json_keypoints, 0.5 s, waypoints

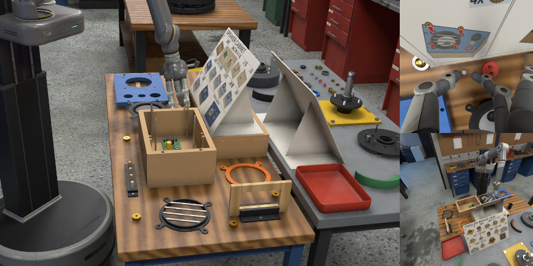R 517 319 868, 24 7 -97, 52 -85 6, 22, tips 0 -24 175, 30 123 158, 0 21 177, -30 124 158. Base. Camera 1523 -1221 1694, -45 76 -47, 85 53 5
{"arm": {"points": [488.9, 310.4, 984.1, 506.3, 337.3, 866.6, 528.0, 301.4, 869.1], "thumb": [0.0, -24.1, 175.4], "index": [30.3, 123.2, 158.4], "middle": [0.0, 21.2, 177.5], "ring": [-30.3, 124.0, 157.7]}, "base": [0.0, 0.0, 0.000]}

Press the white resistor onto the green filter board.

{"arm": {"points": [487.5, 313.0, 959.3, 504.5, 340.3, 841.7, 526.8, 303.6, 844.3], "thumb": [0.0, -24.3, 175.3], "index": [30.3, 124.7, 157.0], "middle": [0.0, 22.1, 177.7], "ring": [-30.3, 124.8, 157.2]}, "base": [0.2, 0.0, 0.000]}
